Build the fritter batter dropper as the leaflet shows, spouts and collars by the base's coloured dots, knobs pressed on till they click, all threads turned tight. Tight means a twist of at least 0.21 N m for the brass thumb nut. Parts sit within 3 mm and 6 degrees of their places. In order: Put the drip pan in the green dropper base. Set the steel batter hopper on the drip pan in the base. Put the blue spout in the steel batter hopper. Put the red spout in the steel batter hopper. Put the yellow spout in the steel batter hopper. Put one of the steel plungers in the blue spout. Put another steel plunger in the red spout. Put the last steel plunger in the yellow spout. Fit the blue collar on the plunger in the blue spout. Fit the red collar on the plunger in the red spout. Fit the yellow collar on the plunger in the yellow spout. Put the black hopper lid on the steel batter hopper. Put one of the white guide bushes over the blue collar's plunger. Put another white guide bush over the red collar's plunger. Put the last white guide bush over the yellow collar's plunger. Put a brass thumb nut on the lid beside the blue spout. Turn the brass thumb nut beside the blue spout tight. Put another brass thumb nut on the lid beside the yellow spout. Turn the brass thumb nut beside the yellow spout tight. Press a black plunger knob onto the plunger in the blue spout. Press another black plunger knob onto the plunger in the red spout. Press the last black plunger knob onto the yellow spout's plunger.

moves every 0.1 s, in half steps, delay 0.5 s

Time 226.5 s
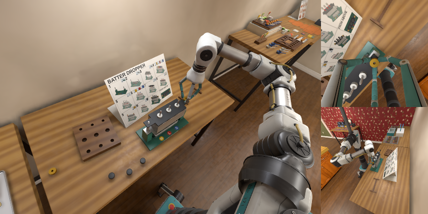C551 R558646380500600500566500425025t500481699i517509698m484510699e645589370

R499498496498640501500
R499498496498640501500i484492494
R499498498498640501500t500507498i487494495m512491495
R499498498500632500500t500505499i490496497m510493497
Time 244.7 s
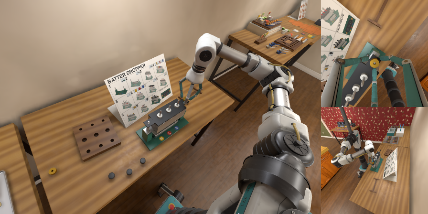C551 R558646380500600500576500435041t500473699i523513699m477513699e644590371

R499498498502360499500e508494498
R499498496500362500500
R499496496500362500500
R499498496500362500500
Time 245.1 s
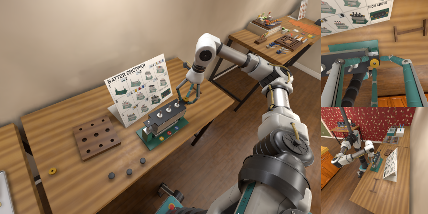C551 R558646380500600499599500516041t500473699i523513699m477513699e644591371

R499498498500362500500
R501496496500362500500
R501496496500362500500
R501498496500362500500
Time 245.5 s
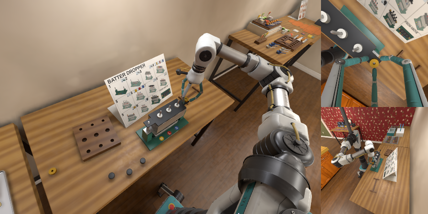C551 R558646380500600500550500586041t500473699i523513699m477513699e644590371

R499498498500370500500
R499498498500410500500
R499496498502456499500
hold
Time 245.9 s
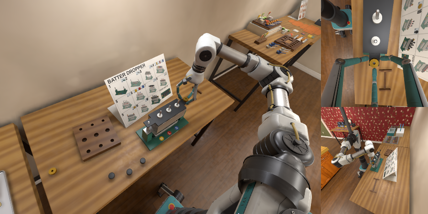C551 R557646380500600500466500594041t500473699i523513699m477513699e644591371

R499496496500498500500
hold
hold
R501498496500502500500t500503500i498499500m502499500
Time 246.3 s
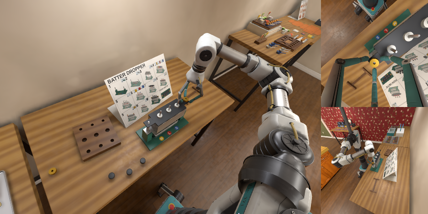C551 R558646380500600499410500543041t500473699i523513699m477513699e644592371

R501498496500504500500t500508500i496497500m507496500e510490497
R501498496500506500500t500505500m508495500e509490496
R499496498502506499500t500505500i496497500m504498500e507496496
R499498496500510500500t500504500i496498500m503498500
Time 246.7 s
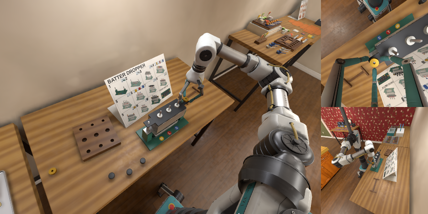C551 R557646380500600500408500538041t500473699i523513699m477513699e644592371

R499498496500520500500t500501500i499500500m501499500
R499498496500538500500t500505498i494497498m507496498
R499498496500560500500t500509497i489494496m512493496
R499498496500588500500t500510496i488494495m513492495
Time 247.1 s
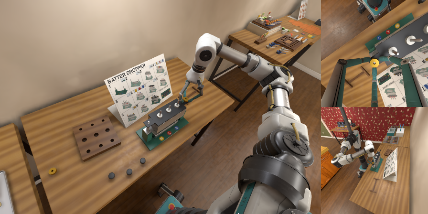C551 R558646380500600500408500540029t500479699i520511699m483510699e644590371

R499496496500614500500t500510497i488494496m512491495
R499496496500628500500m512491495
R499496496500634500500
R499496496500636500500t500510497m513491495
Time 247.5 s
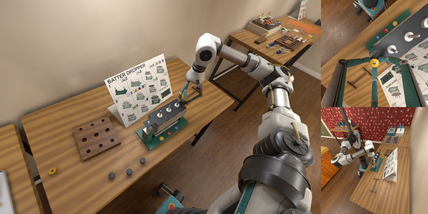C551 R558646380500600500414500551026t500480700i518510699m484510700e644591371

R499496496500636500500i488494496
R499496496500636500500t500511497i487493496m514490495e510492497
R499496496500634500500t500512496i486492495m516489494
R499496496502634499500t500513496i485492495m516489493
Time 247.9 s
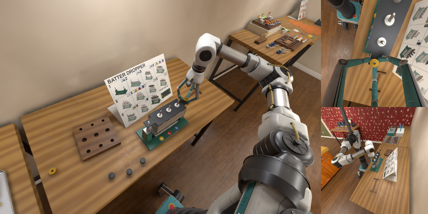C551 R558646380500600499462501593024t500481699i516509699m485509699e644591371

R499498498500634500500
R498496499500636500500
R499496498501636502500
R499496498500636500500
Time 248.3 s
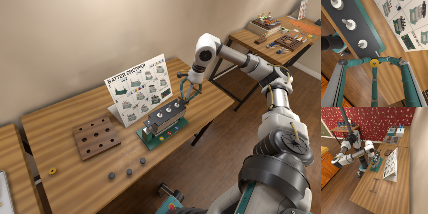C551 R558646380500600499545501589024t500481699i516509699m485509699e644591371

R499496498500636500500
R499496498500636500500
R499496498500634500500
R499496498500634500500e506492498
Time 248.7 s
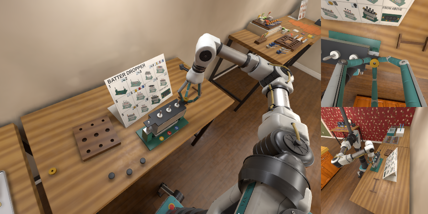C551 R558647380500600499597500525024t500482699i516509699m484509699e644591371

R499496498500636500500
R499496498500636500500t500511496i485490494m517487493
R499496496500636500500
R499496498500634500500
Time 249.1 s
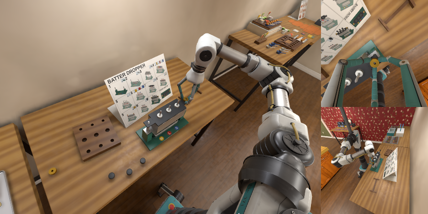C551 R558647380500600499582500443024t500482699i516510699m485510699e644591371

R499496498500634500500
R501496498500634500500t500512497i484492494m515487493
R501496498500636500500
R501496498500636500500
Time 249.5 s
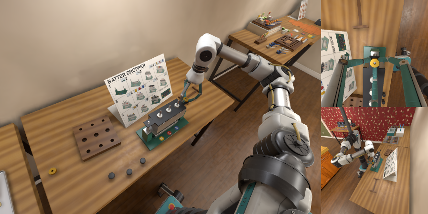C551 R557647380499600500512500401024t500482698i517510699m485510699e645590371

R501496496500628500500e506494498
R501498496500588500500
hold
R499496496500512500500
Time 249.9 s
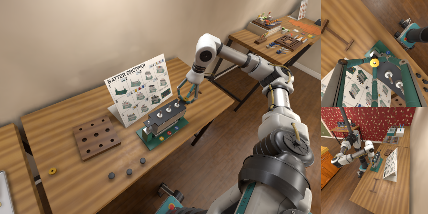C551 R557647380499600500433500425024t500482698i517509699m486509699e645591371

hold
hold
R501496496500496500500t500509497i488494496m512491495
R501496496500490500500t500503499i496498499m504497499
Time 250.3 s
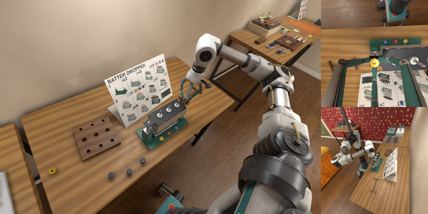C551 R558647380500600500400500492024t500481699i517509699m485509699e645590371

R501496496500476500500t500499500i501500500m499500500
R501498496500458500500t500499500i501500500m499501500
R501498496500424500500t500498500i502500500m499501500
R499498496500390500500t500498500i502501500m499501500
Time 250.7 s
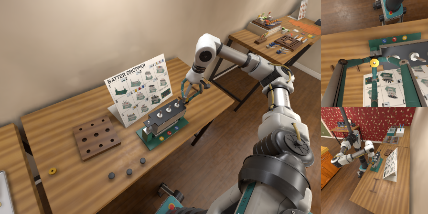C551 R557647380500600500400500498024t500481699i516509699m485509699e645590371

R499498496500370500500t500495500i505502500m496504500
R499498496502362499500m495504500
R501498496502362499500i503502500
R499496496502360499500m498501500
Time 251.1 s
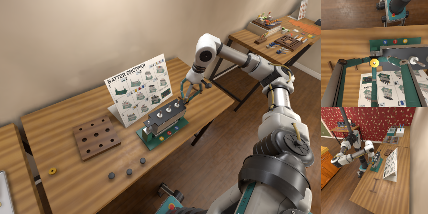C551 R558647380500600500401500484027t500480699i518510699m482509699e645590371

R499496498500360500500e506496498
R499498498500360500500
R501498498500362500500
R501498496502362499500
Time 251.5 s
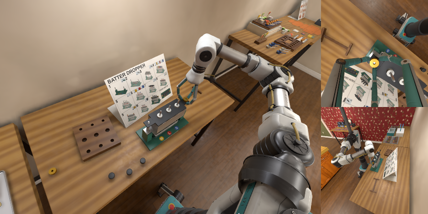C551 R558647380500600500438499421037t500475699i522512699m479513700e645591371

R501498496502362499500
R499496496500360500500
R499496496500360500500
R499498498500362500500
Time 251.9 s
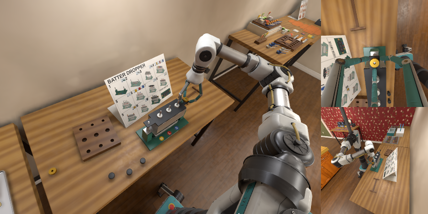C551 R557647380500600500522500402040t500474699i523513699m477514700e644590371

R499498498501362502500e507498496
R499496498501362502500
R501496496501360502500
R501498496502360499500
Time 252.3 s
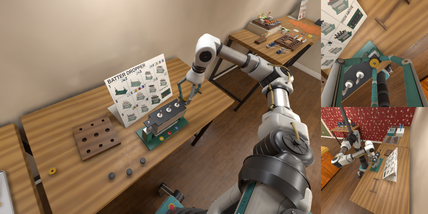C551 R558647380500600500589500454040t500474699i523513699m477514700e644591371

R499498496502360499500
R499498496502362499500e504496499
R499498496500362500500
R501496498500362500500
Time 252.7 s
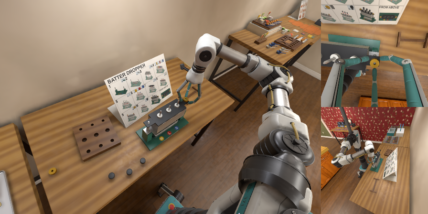C551 R558647380500600499592500539040t500474699i523513699m477514700e644591371

R501496498500360500500
R499496498500368500500
R499498496500410500500
R499498496502456499500
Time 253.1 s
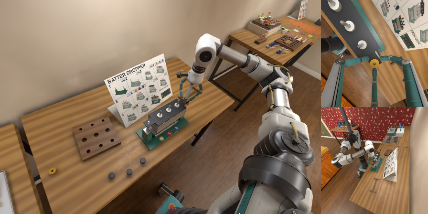C551 R557647380500600500529500596040t500474699i523513699m477514700e644591371

hold
hold
R499496496500500500500
Rt500502501i498499501m502498500
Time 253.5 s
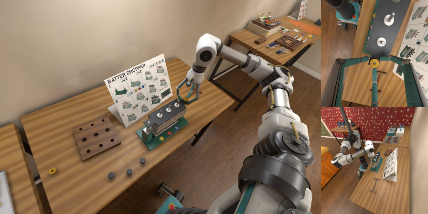C551 R558647380500600500446500584040t500474699i523513699m477514700e645591371

Rt500507501i493497501m504497500
R501498498t500504500i496498500m504497500
Rt500506500i495497500m505498500
Ri497498500m505498500
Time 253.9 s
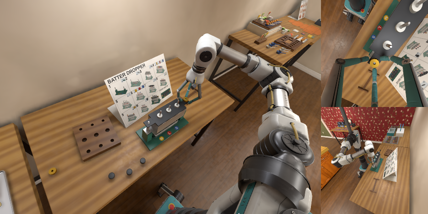C551 R558647380500600500430500572040t500474699i523513699m477514700e644591371

Rt500507498i491495497m508496497
Rt500517493i477487490m521488491
Rt500525489i468481484m531482485
R499496496500502500500t500525490
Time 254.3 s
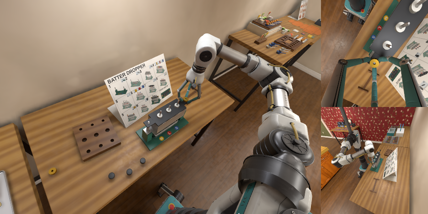C551 R558647380500600500430500572030t500479700i518510700m481511700e644591371

R499496496500516500500t500523491i470482486m529484487
R499496498500534500500t500522492i471482486
R499496498500566500500i470482486
R499496496500592500500m528482487e506492498
R499496496500608500500
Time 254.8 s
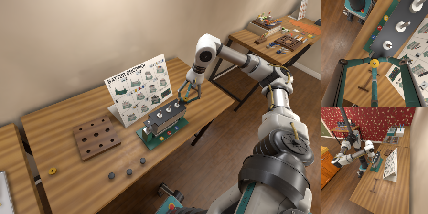C551 R558647380500600500430500572023t500482698i515509699m484509699e644591371

R499496496500614500500
R499496496500616500500t500523492i468484486m527481487
R499496496500616500500
R499496498500616500500
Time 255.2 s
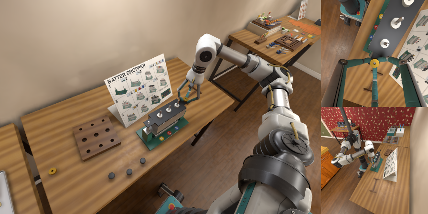C551 R558647380500600500446500584023t500483698i516508699m485510698e644592371

R499496498500616500500
R499496498500616500500
R501496496500616500500
R501496496500616500500
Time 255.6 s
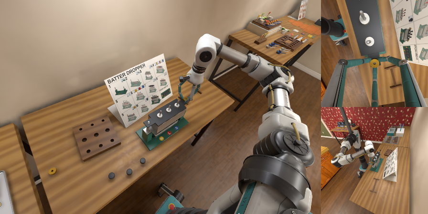C551 R558647380500600500513500599023t500483698i516508699m485510699e644591371

R501496496500616500500
R501496496500616500500e508492498
R501494496500610500500
R501494496500576500500
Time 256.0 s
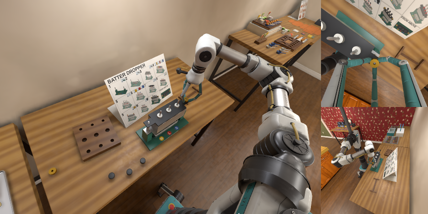C551 R558647380500600500576500565023t500483698i516509699m484509699e644591371

hold
hold
hold
hold
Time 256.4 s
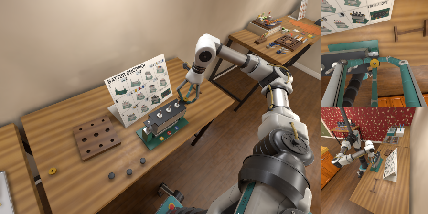C551 R558647380500600500600500497023t500483698i516509699m485509699e644591371

hold
hold
hold
hold
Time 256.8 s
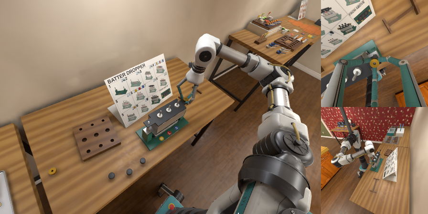C551 R558647380500600500594500465023t500482698i516509699m485509699e644590371

Rt500526490i464482482m531479484
Rt500529488i461479479m535477481
Rt500532486i457477476m539475478
hold
hold
Rt500532487
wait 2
R501494496501516502500
R501494496501532502500
R501494496500542500500
R499494496500544500500t500529489i461479480m535477481
R499494496500544500500t500532487i458476476m539475478
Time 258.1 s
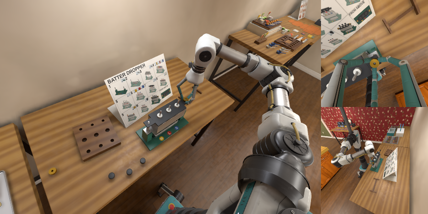C551 R558647380500600500594500465022t500483698i515509699m484509698e644590371

R501494496500544500500t500528489i461478479m536477481
R501496496500544500500t500530488i459478478m537475480
R499496496500544500500t500532487i456478476m538474478
R501494496500544500500
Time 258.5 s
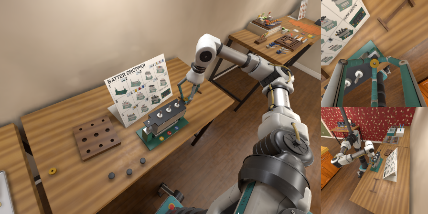C551 R558647380500600500585500448022t500483698i515509699m484509698e645590370

R501494496502544499500m537473478
R501494496502544499500
R499494496500544500500t500529489i460480479m534476481
R499494496500544500500t500522492i468485485m526480487
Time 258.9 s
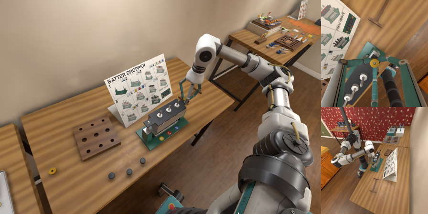C551 R558647380500600499568500427022t500483698i516508699m486510698e645591371

R499494496500544500500t500523492i466484484m528479486
R499494496500544500500t500527490i462481481m532477483
R501494496500544500500t500530488i458479478m536474480
R501494496500544500500t500532487i455479476m537473478
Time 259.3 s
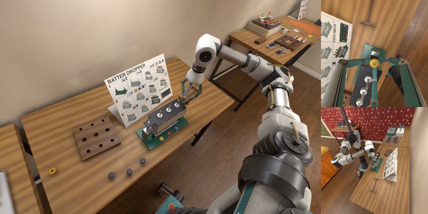C551 R558647380500600500545500411022t500483698i516508699m485509698e645591371

R501494496500544500500
R501494496500546500500
R501494496500546500500
R501494496500544500500
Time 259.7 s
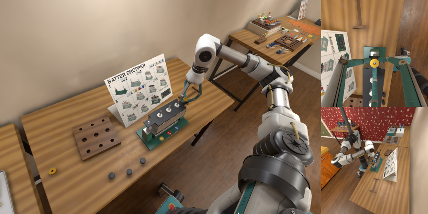C551 R558647380500600500518500402022t500483698i516508699m485510698e644591371

R501494496502542499500i454482476m535470478
R501494496502534499500
R501494496500526500500i452485475m533467478
R501494496500518500500
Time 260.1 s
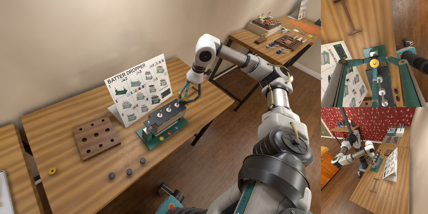C551 R558647380500600499490499400022t500483698i516507699m486510698e644591371

R501494496500516500500t501531487i451486475m532466478
R501494496500516500500t501531487i451487475m531465478
R501496496500500500500
Rt501531487i450488475m531464478
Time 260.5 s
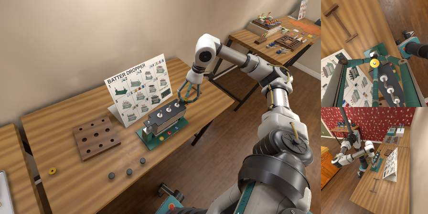C551 R558647380500600500467500406022t500483698i518505699m488512698e644591371

hold
hold
Rt501531487i450488475m531463478
Rt501528489i456484478m533470480
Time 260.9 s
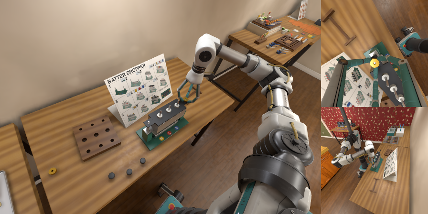C551 R558647380500600500459500409022t500483698i517505699m487512698e644591371

Rt500513496i479494493m514486494
Rt500499500i500500501m500500501
Ri500501500m499500500
Rt500499500i501501500m498500500
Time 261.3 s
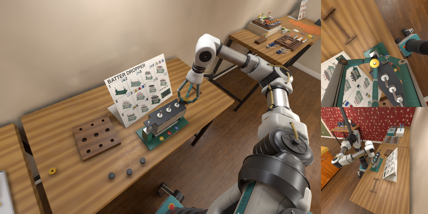C551 R558647380500600500462500407022t500483698i517506699m487511698e644591371

Rt500499500i501502499m498500499
Rt500497499i502503499m497501499
Rt500493500i505505500m493501500
Rt500493501i504505501
Rt500496501m495500501
Rt500499501i501502500
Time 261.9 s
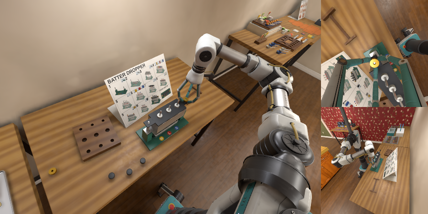C551 R558647380500600500462500408028t500480698i519507699m484513699e644591371

hold
R499494496
R499482496
R499466496
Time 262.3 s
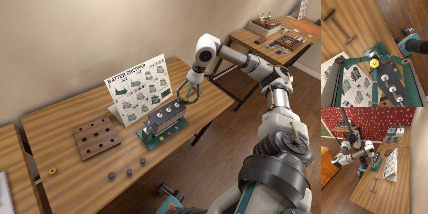C551 R558647380500600500462500408040t500473699i523512699m478514699e644591371

R499446496
R501432496
R501428496
R499434496
R499454496
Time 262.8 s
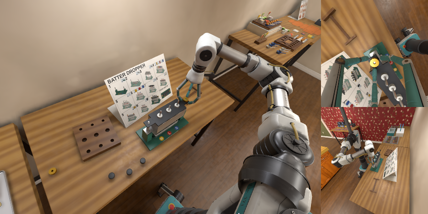C551 R558645380500600500462500408042t500472699i524513699m477514699e644591371

hold
R501490498
hold
hold
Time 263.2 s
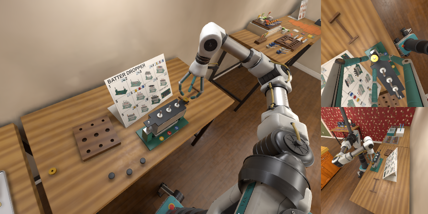C551 R558634380500600500461500408042t500472699i524513699m477514699e642589372

R499498496
B499504500
B498514500
B495526500
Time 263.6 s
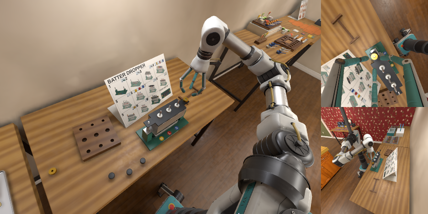C551 R558630380500600500462500408042t500472699i524513699m477514699e640588373

B493538500
B491548500
B490556500
B489560500
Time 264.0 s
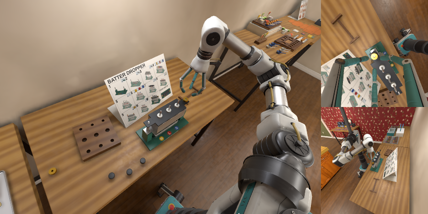C551 R558630380500600499462499408042t500472699i524513699m477514699e640588372

B489561500
B488560500
B489558500
B490553500
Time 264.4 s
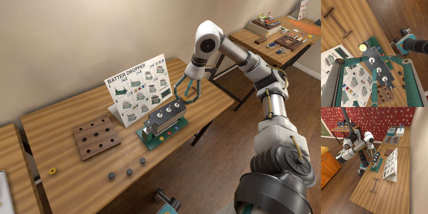C551 R548630364500600500462500408042t500472699i524513699m477514699e630588360

B492546499
B493536500
B495525500
B497513500
